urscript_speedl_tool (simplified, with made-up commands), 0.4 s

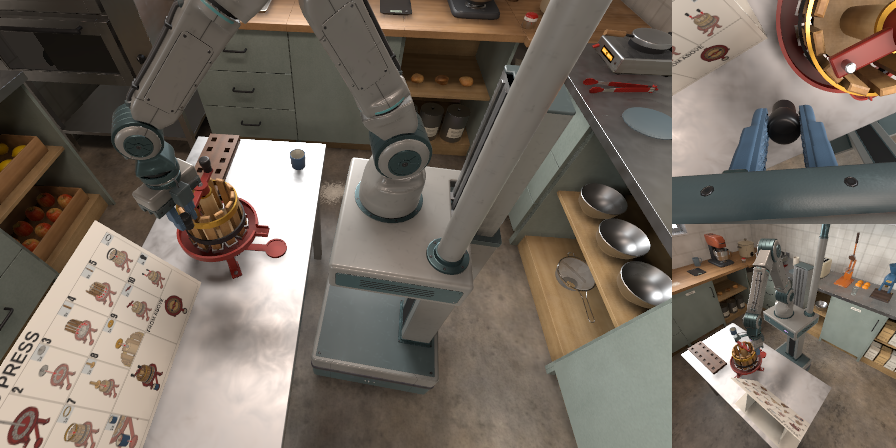R -311 564 440, -1 100 0, 48 1 88, 24. Base. Camera 840, 1 80 61, 100 -1 0

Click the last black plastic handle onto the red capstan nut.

speedl(in_tool([0.079, 0.110, -0.059, 0.00, 0.00, 0.00]), a=5)
rq_move(255)
set_base([0.000, 0.000, 0.000])
